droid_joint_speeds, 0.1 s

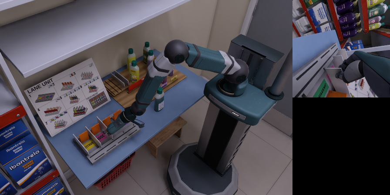R joints 32 58 101 -29 -43, 584 -346 937, 7 -53 -85, 100 1 7, 0, tips 15 41 124, 21 53 126, 4 53 125. Torso joints 796. Base. Camera 977 349 2022, -48 -50 -72, -73 69 1

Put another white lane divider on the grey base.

[0.00, 0.04, 0.00, -0.09, -0.07, 1.00, 0.000, 0.000, 0.000, 0.000, 0.000, 0.000, 0.000, 0.000, 0.000, 0.000, 0.000, 0.000, 0.00]
